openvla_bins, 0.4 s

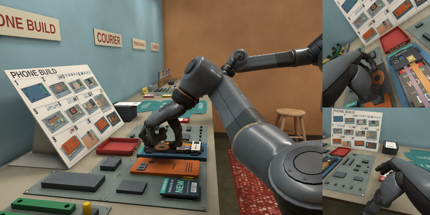R 203 -36 954, -15 94 -30, -94 -4 33, 96, tips 17 -13 122, 29 106 123, 6 107 125, -18 107 121. L 1 109 614, 5 97 23, 100 -4 -1, 21, tips 17 -20 108, 26 -71 109, 6 -45 64, -14 -43 56. Base. Camera 1083, -3 -98 -21

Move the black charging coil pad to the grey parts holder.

128 128 128 128 128 128 255 128 128 128 128 128 128 128 128 128 128 128 128 92 143 71 130 122 127 15 128 128 128 128 128 129 128 128 128 128 128 128 128 128 128
